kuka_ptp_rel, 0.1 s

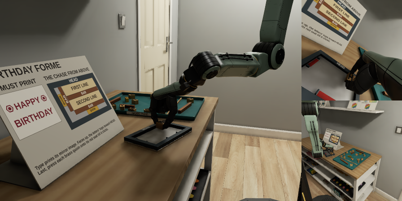R joints -68 5 90 -43 -82 76, 393 385 36, 14 -2 -99, 98 -11 14, 13, tips 20 35 148, 21 80 150, 8 54 76, -14 52 67. Torso joints 725. Base. Camera -53 1205 349, 50 -83 -24, -86 -51 0

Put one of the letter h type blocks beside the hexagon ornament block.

PTP_REL {A1 0.03, A2 -0.17, A3 0.16, A4 0.00, A5 0.02, A6 -0.03}
GRIP(0.0)
